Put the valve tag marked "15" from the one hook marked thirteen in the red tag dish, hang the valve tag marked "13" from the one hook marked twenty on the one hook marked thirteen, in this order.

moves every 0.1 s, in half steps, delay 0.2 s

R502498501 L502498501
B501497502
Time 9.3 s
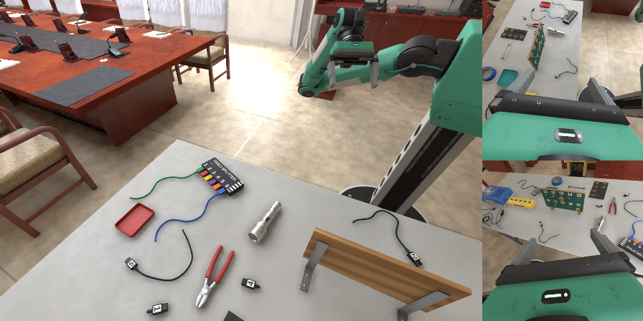C544 R580572400498558418400499502110e580615499 L673562309426562527542512590110e771599284

B503489506
B506477512
B510466518
B513457523
B515449527
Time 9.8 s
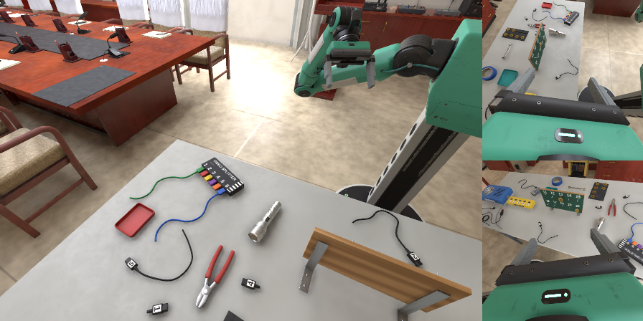C544 R576571399499558418400498500110e574615498 L670562310425562525540512591110e769599287

B517443530
B519439533
B519438534
B519438534
B519439532
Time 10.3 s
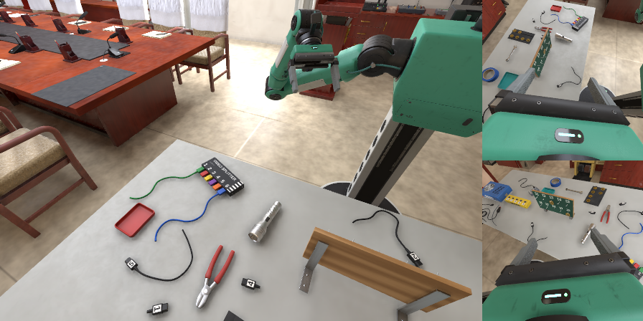C544 R549572392509558419401499489110e539615492 L653562315423562516530512595110e755599301

B517444530
B515451527
B512458523
B509468517
B506479511
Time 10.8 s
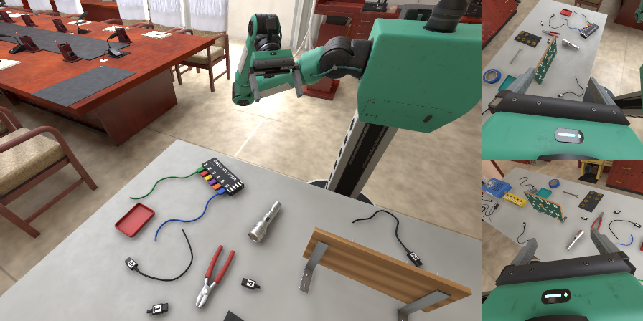C544 R523572383518558420403499478110e501615480 L635562317422562508519512597110e738599316

B503490505
hold
hold
R503498503
hold
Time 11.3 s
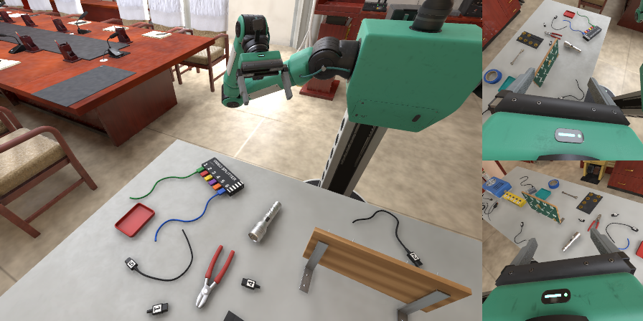C544 R517572380520558421403499475110e489615475 L631562318422562506516512598110e733599320

hold
hold
hold
hold
Re500508487
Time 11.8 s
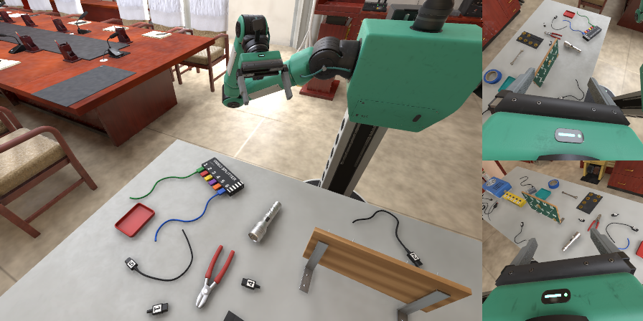C544 R517572380520558421403499475110e490615475 L631562318422562506516512598110e732599320

Re501518468
Re502524458
Re501526456
R501498503e502524454
R501498503500500500460e504524453
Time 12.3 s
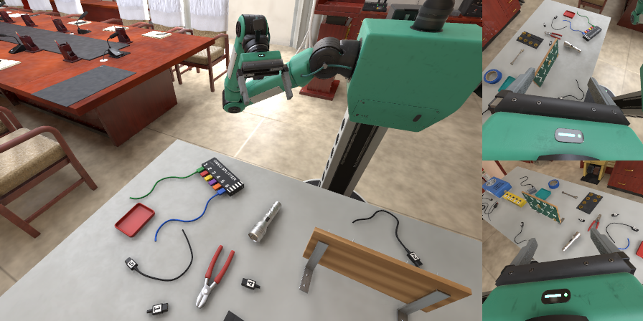C544 R517572380520558421403499475110e490619470 L631562318422562506516512598110e733599320

R497498484500504500460e498506465
R493502461502508501460e486484485
R495506437504512499461
R505512415504514499500
R521518406504516499500
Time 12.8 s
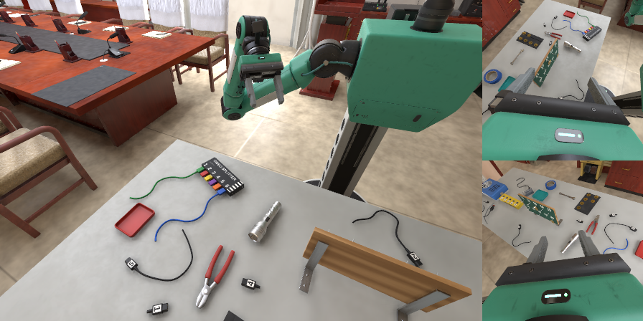C544 R516572374517559421402499479054e489621460 L631562318422562506516512598110e733599320

R534524404503516499500e456416480
R543528416502514501500e462424463
R548528426502512501500e473452437
R551530433501512498500e496496403
R562534433501512498500
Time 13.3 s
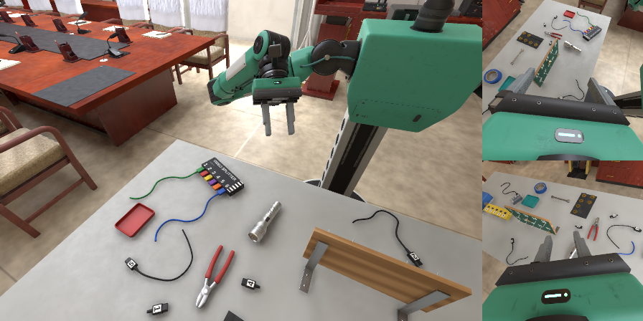C544 R523579350506563422400500492043e479601456 L631562318422562505516512598110e733599320

R573538437503512499500
R583540445503514499500
R586542454503514499500
R589546466503514499500
R591548477504514499500e550520401
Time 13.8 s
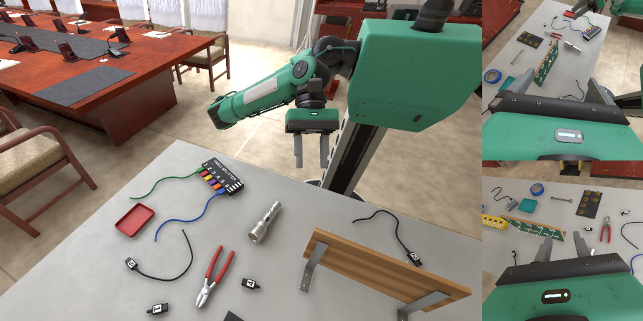C544 R541590332497565424400501505043e483608424 L631562317422562506516512598110e733599320

R593550489504516499500e537488409
R590552498504518499500e531472413
R584556509507522498500e537470413
R578560502509524499500e545468410
R567558473509526499500e551462410
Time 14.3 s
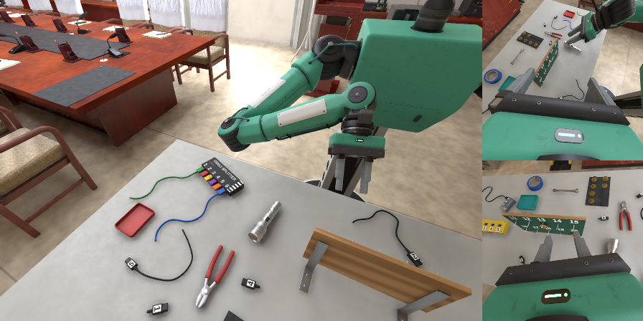C544 R565604328486568428402501520043e495610397 L631562318422562506516512598110e733599320

R556558446509524499500e549454418
R544560435507518498500e538448435
R530558441505514498500e525454454
R510546455503510497500e512460472
R499530472503506499500e501470485
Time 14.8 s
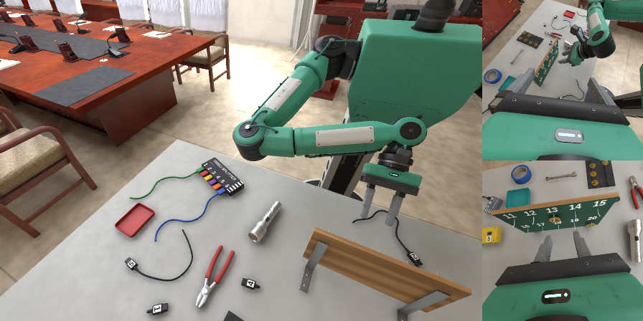C544 R581621316472572437409499540043e507599375 L631562317422562506516512598110e733599320

R496514488501502498500e498476493
Re494480498
Re494478498
hold
hold
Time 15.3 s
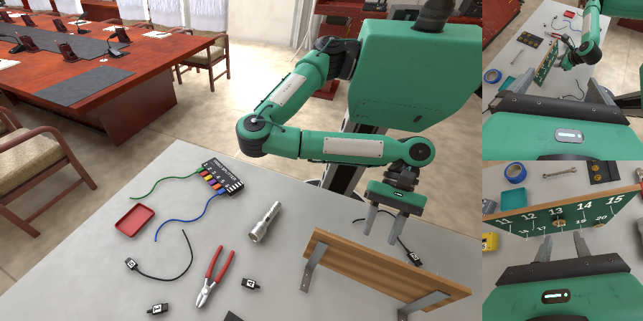C544 R582627311470573439410500544043e509591370 L631562317422562506516512598110e733599320

hold
hold
hold
R499498504
R498498506
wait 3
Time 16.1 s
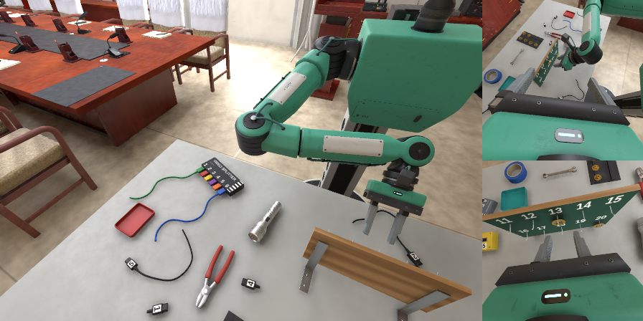C544 R581626311470573439410500544043e509589370 L631562317422562506516512598110e733599320

R496506488e499480496
R490516473497500501500e498466493
R487520464495500502500e499482496
R486522463
R489518473
R492510482498500499500
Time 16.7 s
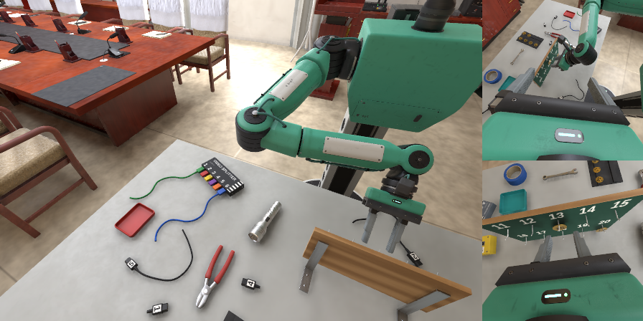C544 R580630306469572438410500544043e508585369 L631562317422562506516512598110e733599320

R496504492
hold
hold
hold
hold
R499498502500500500496
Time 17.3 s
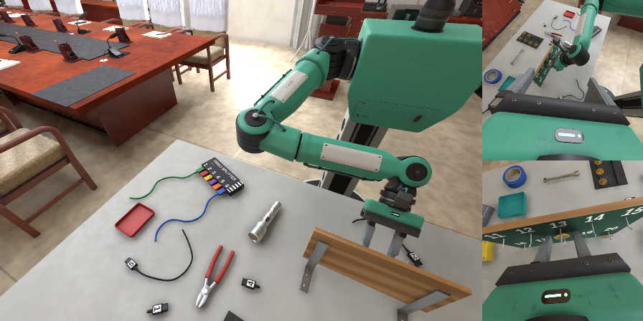C544 R578633301469571437410500544043e509586369 L631562317422562506516512598110e733599320

hold
R499498502500500500496
hold
R499498502500500500496
hold
R499498502500500500496
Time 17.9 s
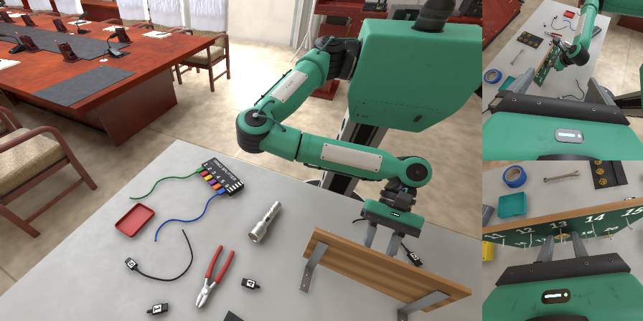C544 R578633301469571437410500544037e509586369 L631562317422562506516512598110e733599320

hold
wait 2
R500498506501500498496
R503496510506500496500
R504494512513500494500
R504494512518500492500
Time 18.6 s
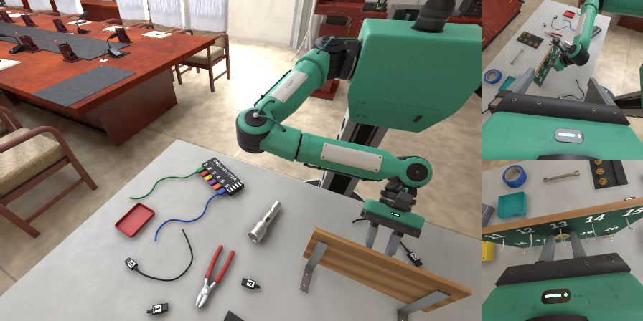C544 R578633301469572437410500544031e508586369 L631562317422562506516512598110e733599320

R504496512520500490500
R504492512518500492500e499486497
R505488515513500494500e499488497
R505486517508500494500
R506484525
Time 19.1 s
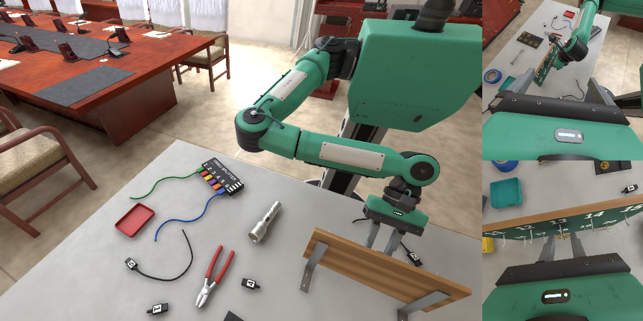C544 R579632304475582449410500544031e508585369 L631562317422562506516512598110e733599320

R507476539499500502500
R489478554
R453490566497504501500
R424504570498508499500
R413510571500508500500e429498579
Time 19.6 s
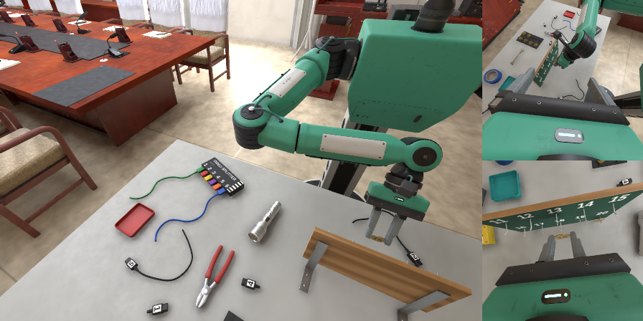C544 R580627312476584452410500544031e506583370 L631562317422562506516512598110e733599320

R409512570502508501500e430496588
R408512567499508502500e431498598
R406514562499508502500e438492603
R404512555500508500500
R399510545500508500500
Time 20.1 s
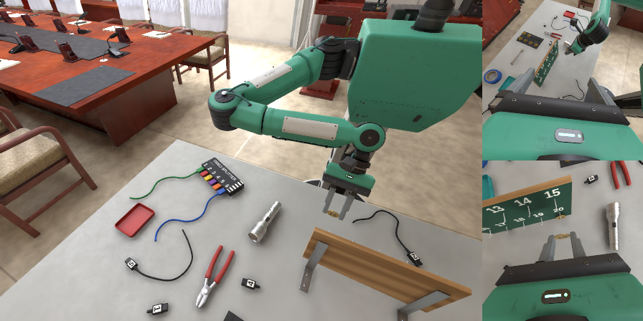C544 R558629330473584452413500550031e487583393 L631562317422562506516512598110e733599320

R394510534500510500500
R392506523499510502500
R389506513499508502500e474476601
R390506510499506502500e482474593
R389506507500508500500
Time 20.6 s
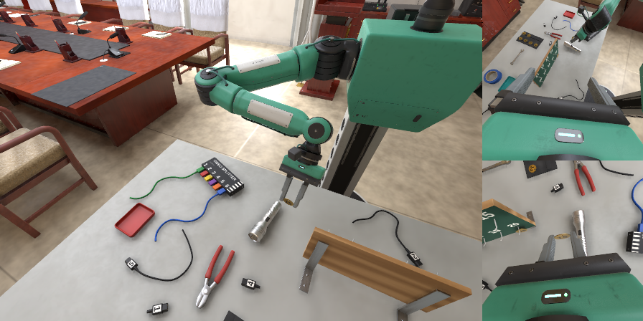C544 R530632341469583455418500557031e475579424 L631562318422562506516512598110e733599320

R390504505500508500500
R390504505497508501500
R389504507497508501500
R389504507499508502500
R389504507499508502500
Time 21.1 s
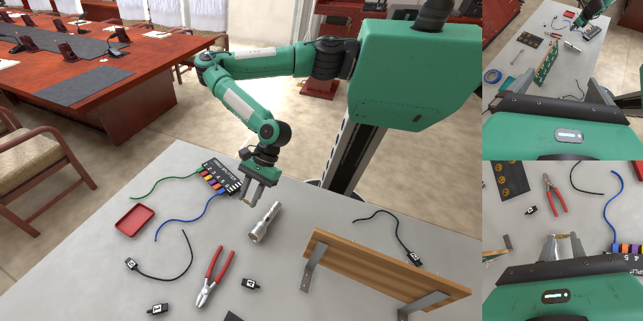C544 R499634343465583457422500563031e472574446 L631562318422562506516512598110e733599320

R391504508499508502500
R392504506498508499500
R392504506498508499500
R392504506499508502500
R391506508499508502500e499494504
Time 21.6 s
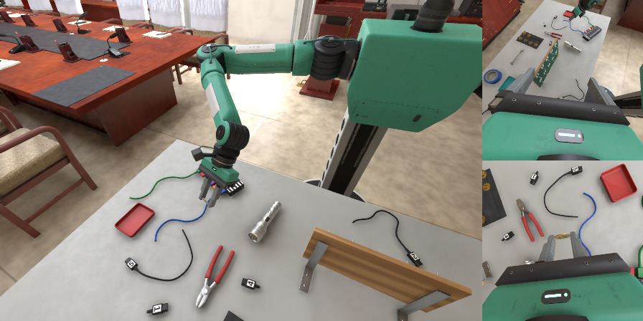C544 R469636344462583459427500568031e473572457 L631562318422562506516512598110e733599320

R392514510499506502500e499496496
R394520511499506502500
R399534515500504500500
R405544517501502498500
R412554520
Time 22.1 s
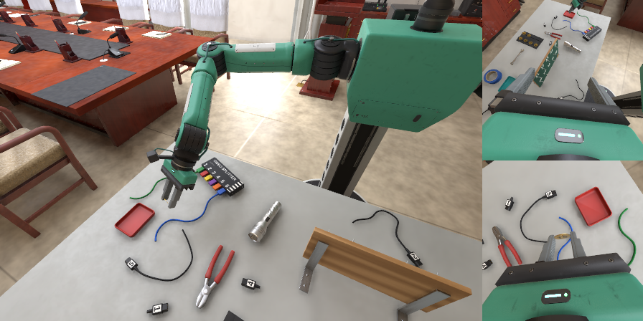C544 R439640346459583461431500573031e473571458 L631562318422562506516512598110e733599320

R419556520503500499500
R430550517503500499500
R448538513
R471522509
R490508505500500500500
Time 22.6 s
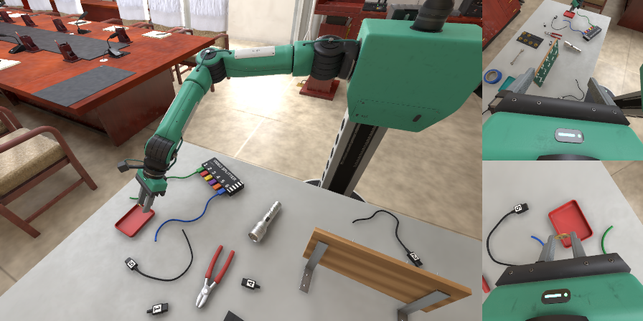C544 R415654351460584463432500573031e472575452 L631562318422562506516512598110e733599320

hold
hold
hold
hold
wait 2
R504494499
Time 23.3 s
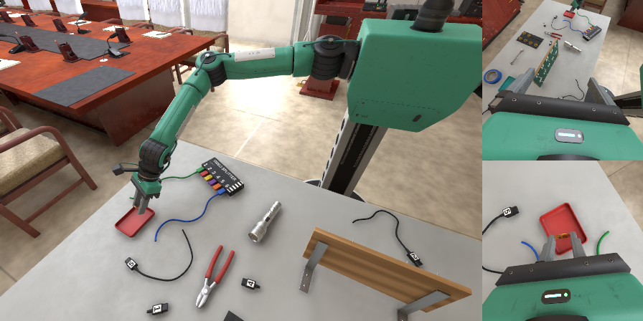C544 R410658352460584463432500573031e472577450 L631562318422562506516512598110e733599320

R506494500
hold
hold
hold
R495510496504500495500
R490524492510500491500e500510453
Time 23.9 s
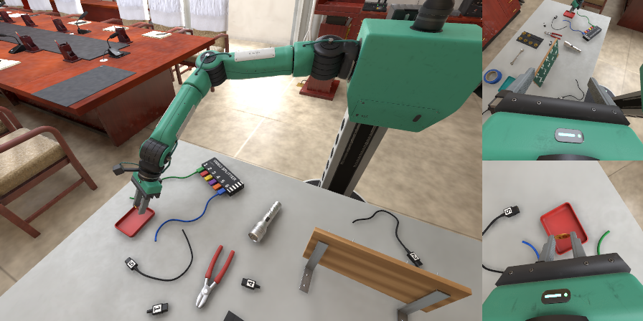C544 R411657352460584463432500573031e472577450 L631562318422562506516512598110e733599320

R491528490510500491500
R492522493509500493500
R494520498507500492500
R497518497506500494500
hold
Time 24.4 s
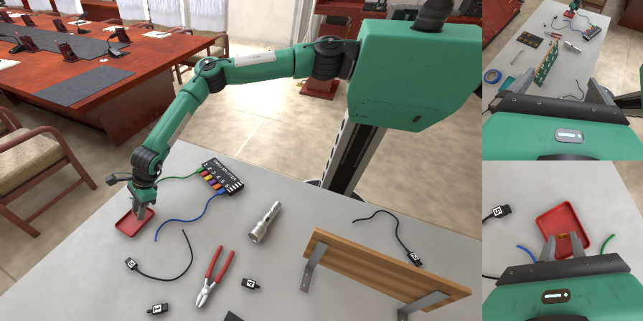C544 R408664350467589469432500573031e472579442 L631562317422562506516512598110e733599320

R503500499501500498500
hold
hold
R502496501500500500513
hold
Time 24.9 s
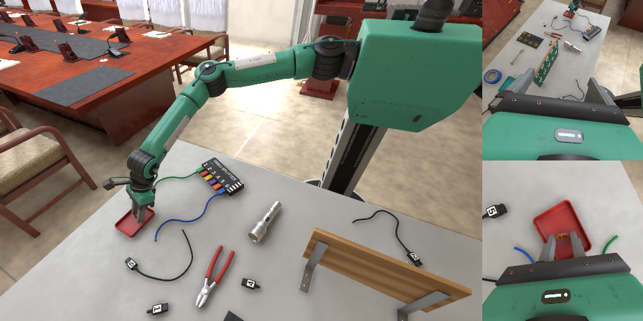C544 R408666350470591471432500573031e473581438 L631562318422562506516512598110e733599320

hold
hold
R503492503
R503472503499500504500
R504446499496500505500
R518426496493500508500
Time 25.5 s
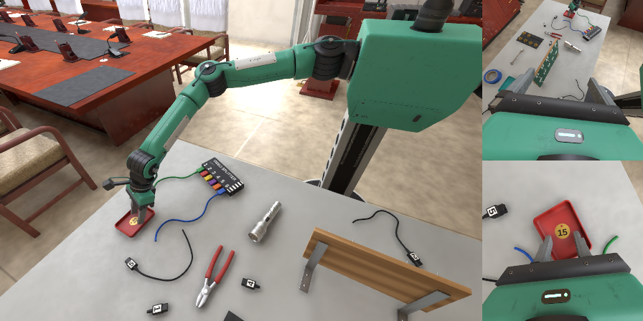C544 R408666350470591471432501573044e473581438 L631562318422562506516512598110e733599320

R536418494492500510500
R563422491490500509500
R584434485490500509500
R597446484490500509500
R603454486493498508500
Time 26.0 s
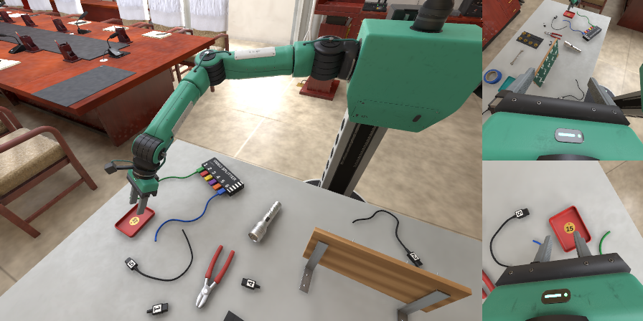C544 R415648348463587466432500573044e472574449 L631562318422562506516512598110e733599320

R608464488494496506500
R612476491497494503500
R613484494497492501500
R614488496497490501500
R613492498497490501500e498496493
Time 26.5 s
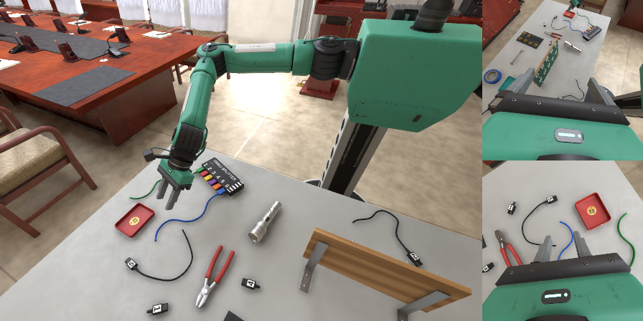C544 R443637344458581459430500572044e473571457 L631562318422562506516512598110e733599320

R613494498497492501500
R615492494497492501500
R616494497499492502500
R614492496497492501500
R614492496497490501500
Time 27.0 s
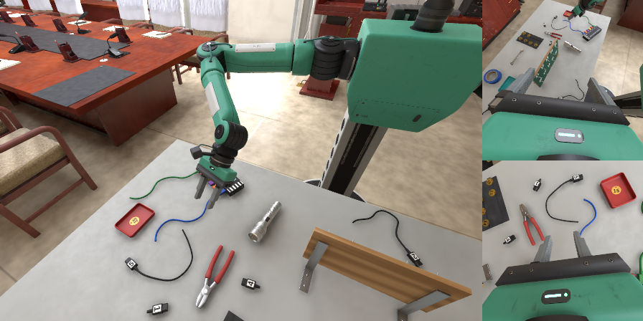C544 R473635343460580454425501566044e472571457 L631562318422562506516512598110e733599320

R611492497497492501500
R613490498497492501500e498508440
R614492496499492502500
R614490496499492502500
R614494496497492501500
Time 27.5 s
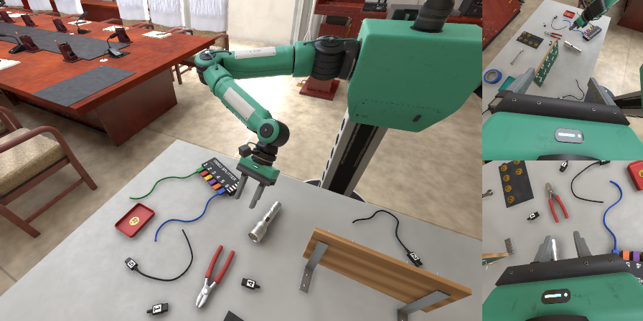C544 R503633342463578449420501560044e472574445 L631562318422562506516512598110e733599320

R614494496497490501500
R612500491497490501500e524528396
R610508484497490503500e535530385
R604524471497492503500e544538384
R594538462497492501500e553544394
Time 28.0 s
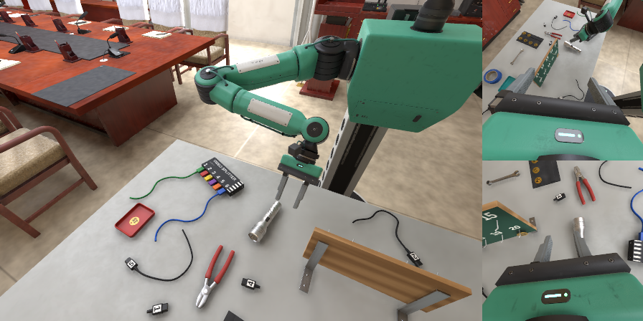C544 R534632340466576445415501553044e475581421 L631562318422562506516512598110e733599320

R576548448497492501500
R555552441497492501500
R527540444497492501500
R501524456
R494510476
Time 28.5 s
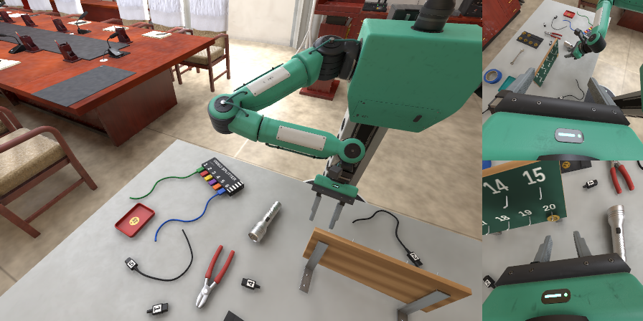C544 R557643328469574441412500547044e488592395 L631562317422562506516512598110e733599320

R496502494498498499500
hold
hold
hold
hold
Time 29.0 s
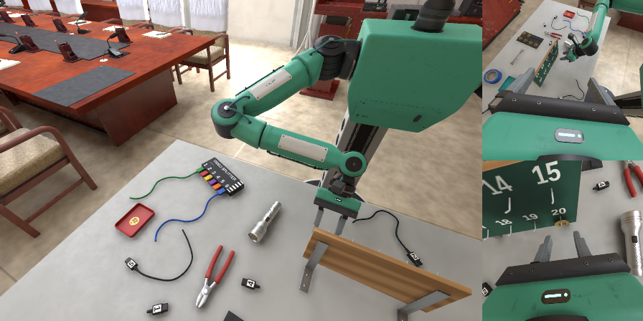C544 R557646321470573439410500544044e490593394 L631562318422562506516512598110e733599320

hold
R497500501
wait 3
R493506491
R487512478497500501500e501498496
R484514473495500502500
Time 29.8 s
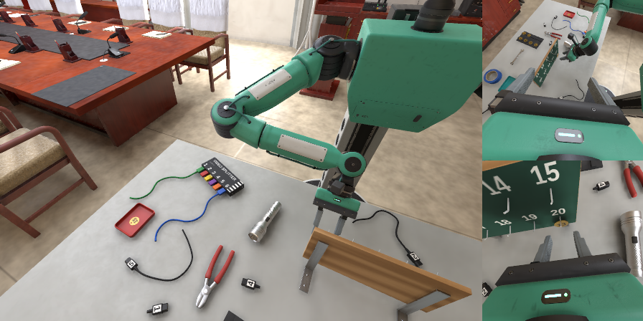C544 R556647321470573439410500544044e489593394 L631562317422562506516512598110e733599320

R486512474
R488510479497500501500
R492506487
R496504494
hold
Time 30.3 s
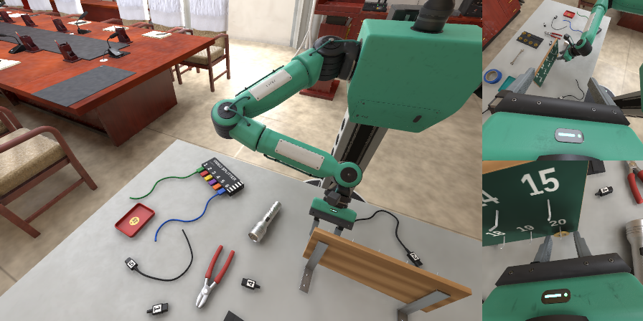C544 R553650314469571437410500544044e490594394 L631562317422562506516512598110e733599320

hold
R500498500
hold
hold
hold
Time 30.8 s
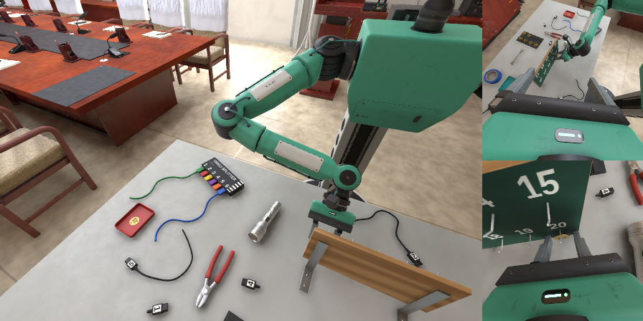C544 R552651313469571437410500544044e490594394 L631562318422562506516512598110e733599320

R499498502500500500496
hold
R499498502500500500496
hold
R501498503500500500496
hold
